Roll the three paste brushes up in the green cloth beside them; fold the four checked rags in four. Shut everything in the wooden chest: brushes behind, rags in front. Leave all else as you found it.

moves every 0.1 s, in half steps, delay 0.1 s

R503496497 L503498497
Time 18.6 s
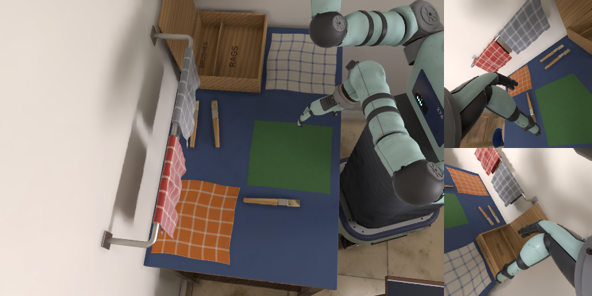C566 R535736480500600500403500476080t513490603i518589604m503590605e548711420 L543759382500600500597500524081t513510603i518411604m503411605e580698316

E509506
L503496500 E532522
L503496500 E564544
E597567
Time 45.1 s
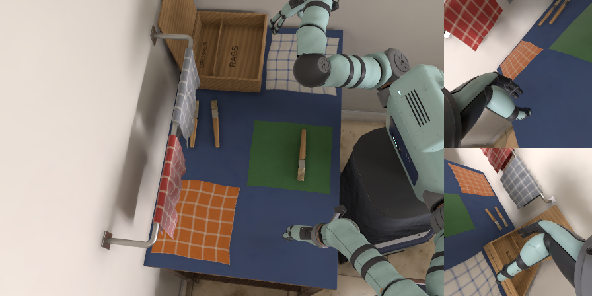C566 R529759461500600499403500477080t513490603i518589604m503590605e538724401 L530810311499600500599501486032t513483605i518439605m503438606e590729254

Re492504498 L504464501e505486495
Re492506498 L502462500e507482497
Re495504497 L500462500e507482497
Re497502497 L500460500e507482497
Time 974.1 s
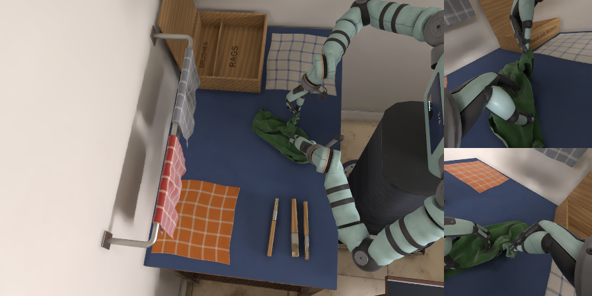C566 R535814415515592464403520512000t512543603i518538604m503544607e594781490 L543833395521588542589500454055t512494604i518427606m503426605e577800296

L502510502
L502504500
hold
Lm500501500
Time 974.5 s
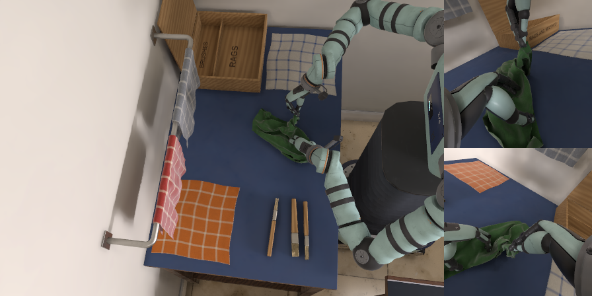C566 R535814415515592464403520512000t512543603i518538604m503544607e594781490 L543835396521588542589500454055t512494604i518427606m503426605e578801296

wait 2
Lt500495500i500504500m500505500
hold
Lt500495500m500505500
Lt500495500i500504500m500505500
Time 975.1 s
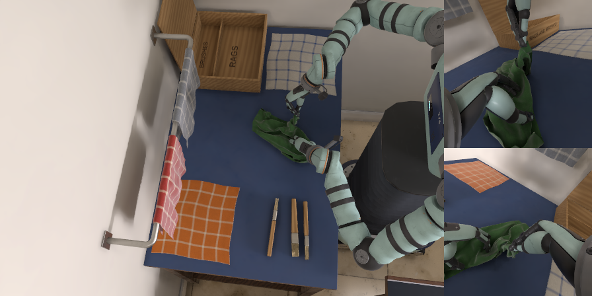C566 R535814415515592464403520512000t512543603i518538604m503544607e594781490 L543835396521588542589500454046t513490604i518430606m503431605e578801296

Li500504500m500505500
Lt500496500i500504500m500505500
Lt500496500i500505500m500505500
Lt500496500i500505500m500505500
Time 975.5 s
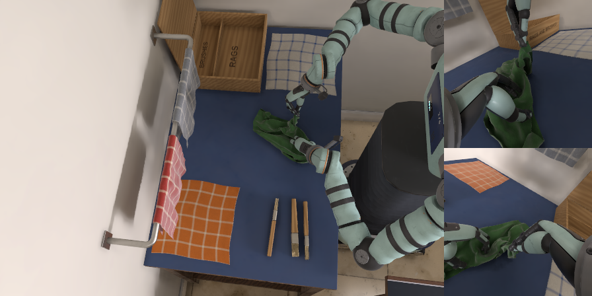C566 R535814415515592464403520512000t512543603i518538604m503544607e594781490 L543835396521588542589500454038t513486604i518435606m503436605e578801296

Lt500496500i500506500m500505500
Lt500496500i500506500m500505500
Lt500496500i500506500m500505500
Lt500496500i500507500m500505500
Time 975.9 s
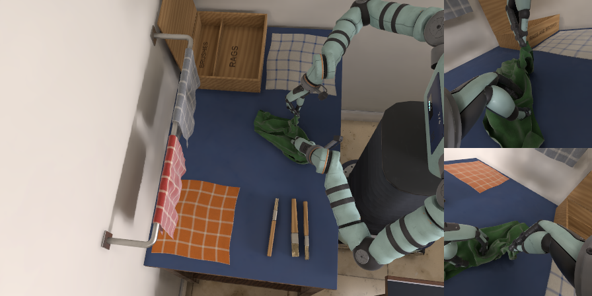C566 R535814415515592464403520512000t512544603i518538604m503544607e594781490 L543835396521588542589500454027t513481604i518442606m504442605e578801296

Lt500496500i500507500m500505500
Lt500496500i500507500m500505500
Lt500495500i500507500m500505500
Li500507500m500505500
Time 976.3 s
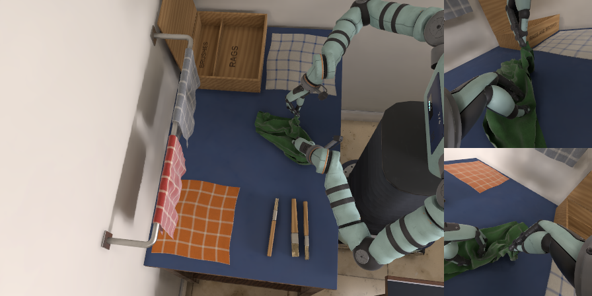C566 R535814415515592464403520512000t512544603i518538604m503544607e594781490 L543835396521588542589500454015t513477605i518450606m504447605e578801296

Lt500495500i500507500m500505500
Lt500495500i500508499m500505500
Lt500495500i500508498m500506500
Lt500495500m500506500
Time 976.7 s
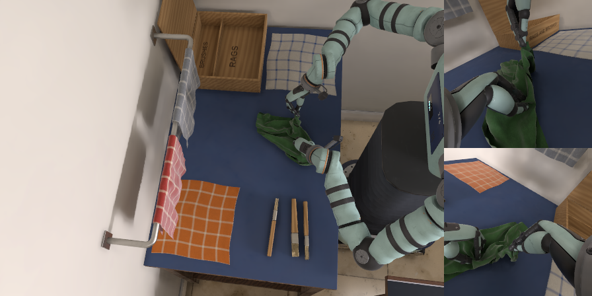C566 R535814415515592464403520512000t512544603i518538604m503544607e594781490 L543835396521588542589500454003t513471605i518459605m504454606e578801296

Lt500494500m500506500
Lt500493499m500506499
Lt500494499i500502499m500504499
Lt501492498i499505498m500502499
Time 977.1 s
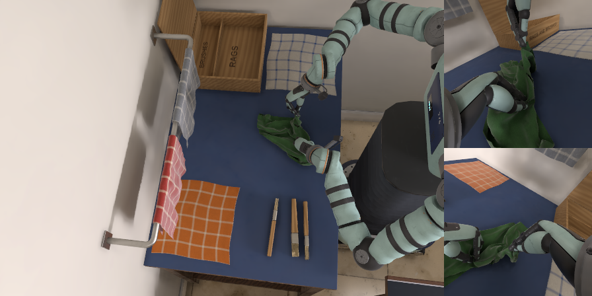C566 R535814415515592464403520512000t512544603i518538604m503544607e594781490 L543835396521588542589500454000t512470606i518459605m504460605e578801296

Lt501487496i499508497m500502499
Lt501489497i499507498
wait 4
Lt502489497
hold
Lt502488497
hold
Lt502488496i498507497m500503498
hold
Lt502488496
Lt502487496
hold
hold
hold
Lt502486496
Lm501503499
Li500508497
hold
hold
Lt502485495m500504498
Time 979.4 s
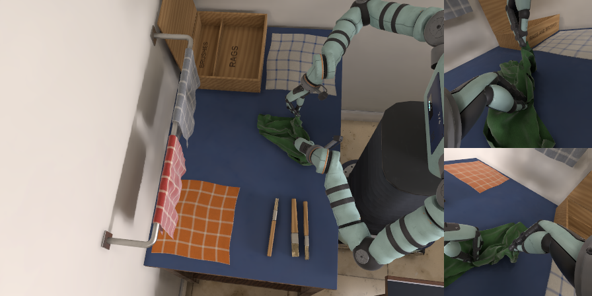C566 R535814415515592464403520512000t512544603i518538604m503544607e594781490 L543835396521588542589500454000t511469605i519461605m503460605e578801296

Li497507497
hold
Lt502487496i497506497m500503498
hold
L500496500t503483494i499510496m501505498
L500494498t504476490i499514493m501507496
L499492496
L499488494t506475490i500515493
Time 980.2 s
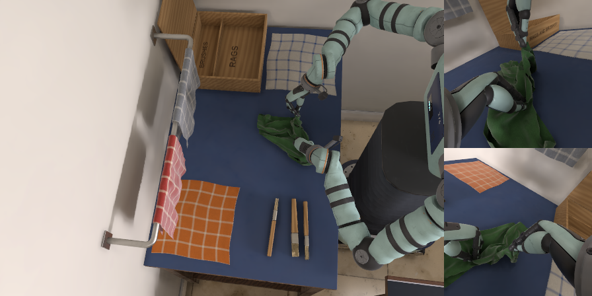C566 R535814415515592464403520512000t512544603i518538604m503544607e594781490 L543835396521588542589500454000t510469605i516460605m504460605e577801296

L499484494t505475489
L497484492t505474489i498515492
L497484490m501508496
L497484490m501509495
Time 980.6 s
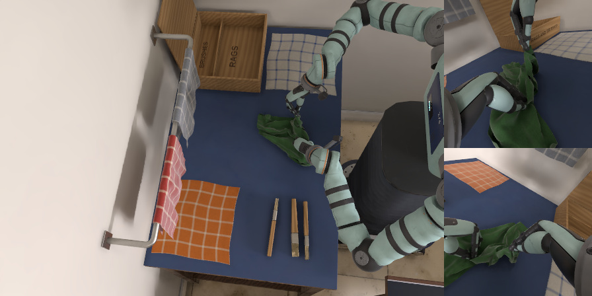C566 R535814415515592464403520512000t512544603i518538604m503544607e594781490 L542832394521588542589500454000t510468605i518462604m503459605e577799294

L497484492t506474488i497515492
L495484493500498500500t505473488
L495484491500496500500
L495484491500496500500
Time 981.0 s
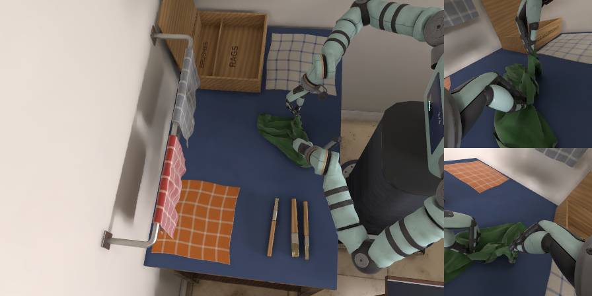C566 R535814415515592464403520512000t512544603i518538604m503544607e594781490 L541829392521588542590500455000t510468605i518461604m503459606e576798293

L493486491500494500500
L493488491500494500500
L493488491500494500500
L491486491500492500500
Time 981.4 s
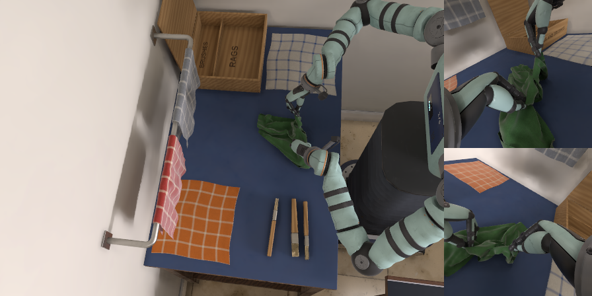C566 R535814415515592464403520512000t512544603i518538604m503544607e594781490 L539827390519588543591500459000t510468605i518461604m503459606e575797292

L491486491500492500500
L493488491500494500500
L493488491500494500500
L493486491500492500500
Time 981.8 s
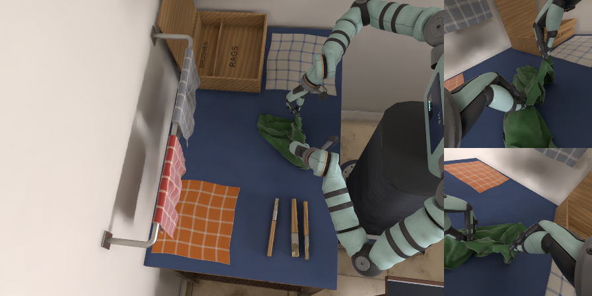C566 R535814415515592464403520512000t512544603i518538604m503544607e594781490 L537825389517588544593500464000t510468605i518461604m503459606e575796291

L493486491500492500500
L493488491500494502500
L495488493500494502500
L497492494500496500500
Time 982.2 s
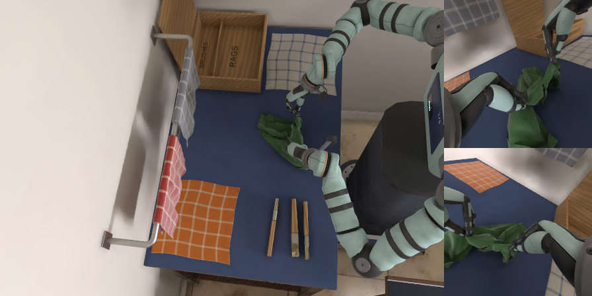C566 R535814415515592464403520512000t512544603i518538604m503544607e594781490 L534822387514588545595500469000t510468605i518462604m503459606e575796290

L499494496
hold
hold
hold
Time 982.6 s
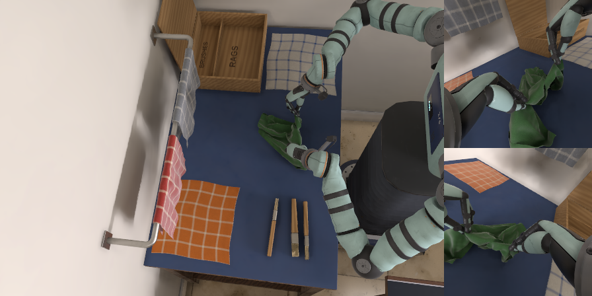C566 R535814415515592464403520512000t512544603i518538604m503544607e594781490 L534822386514588545596500470000t510468605i518462604m503459606e575796290

L500498498
L499498496
L501496494
L501496494
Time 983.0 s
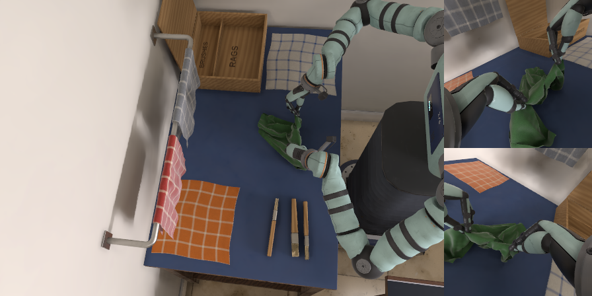C566 R535814415515592464403520512000t512544603i518538604m503544607e594781490 L534822386514588545596500470000t510468605i518462604m503459606e575796289

L501496494
L501498494
hold
hold
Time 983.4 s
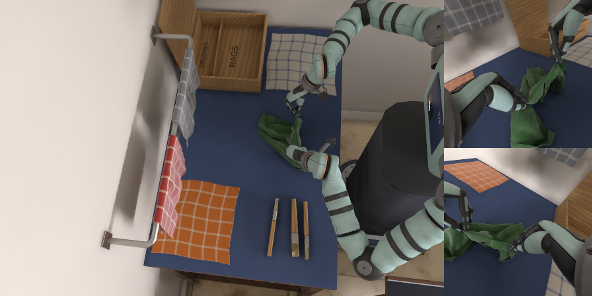C566 R535814415515592464403520512000t512544603i518538604m503544607e594781490 L534822384514588545596500470000t510468605i518462604m503459606e576795289

hold
L502496498
L501496496
L501496494
L501498494
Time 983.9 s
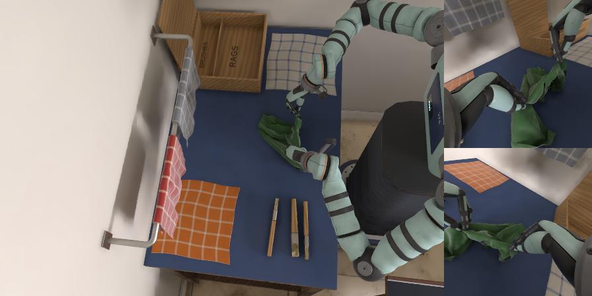C566 R535814415515592464403520512000t512544603i518538604m503544607e594781490 L533821384514588545596500470000t510468605i518462604m503459606e576795288

L501498494
L501496494
hold
hold
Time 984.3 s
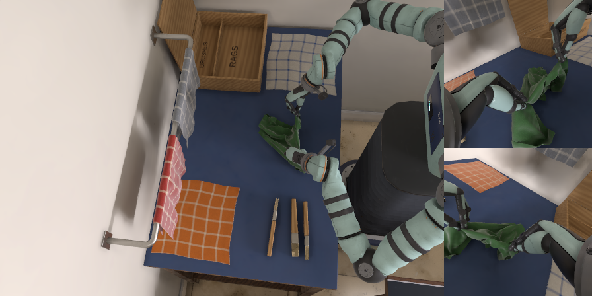C566 R535814415515592464403520512000t512545603i518538604m503544608e594781490 L533821383514588545596500470000t510468605i518462604m503459606e576795287

hold
L502498498
L499498496
L499496494
L501496492
L501496492
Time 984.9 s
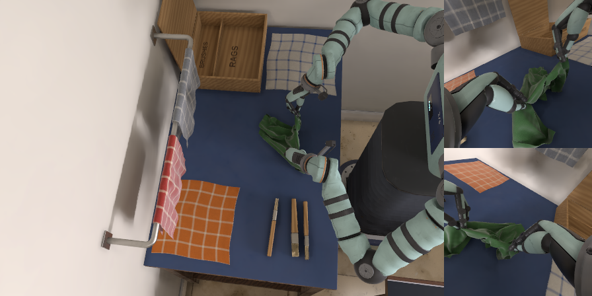C566 R535814415515592464403520512000t512545603i518538604m503544608e594781490 L533821382514588545596500470000t510468605i518461604m503459606e576794286

L501496494
L501498496
hold
hold
hold
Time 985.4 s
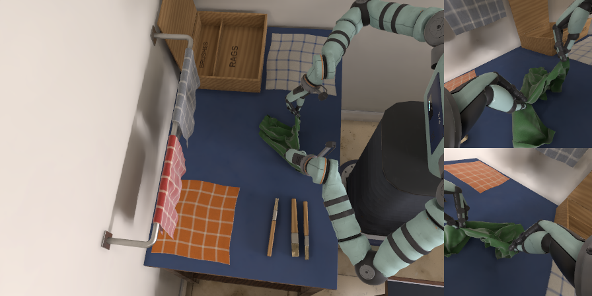C566 R535814415515592463403520512000t512545603i518538604m503544608e594781490 L533822381514588545596500470000t510468605i518461604m503459606e576794286

L499496494
L499496492
L501496492
R502496502 L501496492
L499496492
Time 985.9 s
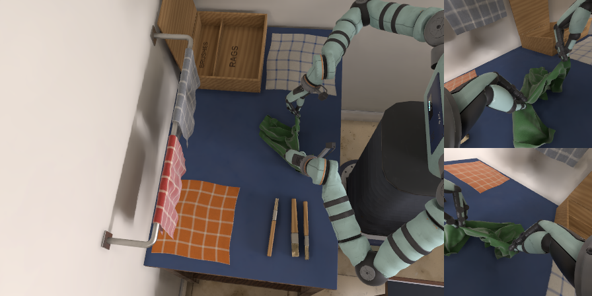C566 R535814415515592463403521512000t512545603i518537604m503544608e594781490 L533821380514588545596500470000t510468605i518461604m503459606e577794285

L499498492
hold
hold
hold
L501496494
